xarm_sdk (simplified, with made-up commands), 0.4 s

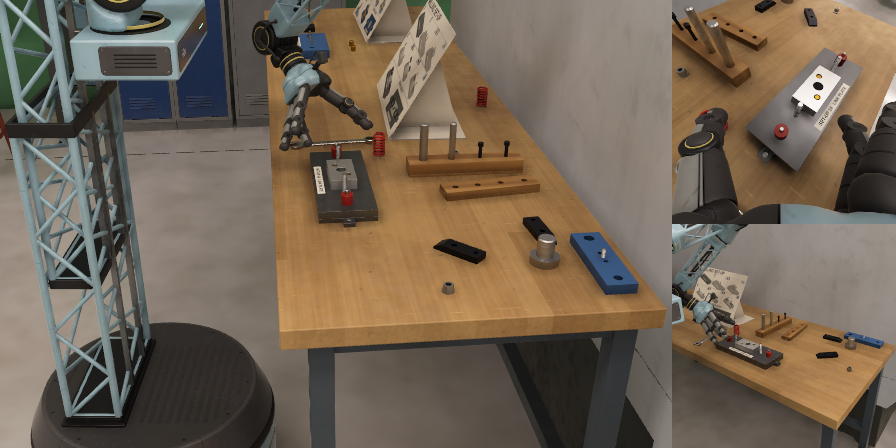R 473 85 91, 52 -60 -61, -74 -67 3, 152, tips 0 -90 176, 30 124 157, 0 87 178, -30 125 157. Base. Camera 517 -1674 775, -2 88 -47, 100 2 -1
arm.set_servo_cartesian([472.7, 85.2, 91.0, 176.8, -52.2, -45.0])
arm.set_gripper_position(850)
arm.move_thumb(0.0, -90.4, 176.3)
arm.move_index(30.3, 124.4, 157.3)
arm.move_middle(0.0, 87.5, 178.4)
arm.move_ring(-30.3, 124.7, 157.1)
base.move(0.0, 0.0, 0.0)

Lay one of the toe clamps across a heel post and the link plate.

arm.set_servo_cartesian([508.3, 24.1, 104.9, 176.1, -45.5, -44.0])
arm.set_gripper_position(700)
arm.move_thumb(0.0, -75.8, 176.3)
arm.move_index(30.3, 124.3, 157.4)
arm.move_middle(0.0, 71.0, 178.4)
arm.move_ring(-30.3, 124.6, 157.2)
